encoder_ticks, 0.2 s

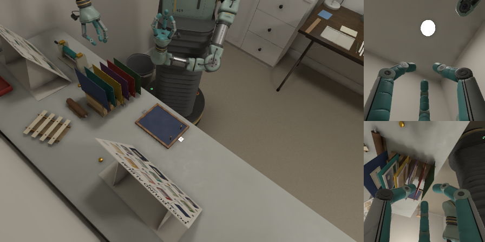R joints 42 103 -36 123 -90 79 48, 350 -418 243, 29 32 -90, -67 74 5, 40, tips 0 -28 147, 24 14 147, -24 14 147. L joints 47 -6 -89 91 13 107 54, 312 -114 384, 1 7 100, -100 4 0, 40, tips 0 28 147, 24 -14 147, -24 -14 147. Torso joints 362. Base. Camera 1272 -93 968, -56 9 -82, -2 99 12
2527,3223,1636,3443,1021,2951,2595,40,0,-28,147,24,14,147,-24,14,147,2588,1985,1040,3088,2200,3267,2666,40,0,28,147,24,-14,147,-24,-14,147,362,0,0,2048

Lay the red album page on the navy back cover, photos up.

2541,3225,1583,3439,1054,2887,2551,40,0,-28,147,24,14,147,-24,14,147,2559,1962,1035,3068,2307,3286,2695,40,0,28,146,25,-14,147,-25,-14,147,362,0,0,2048
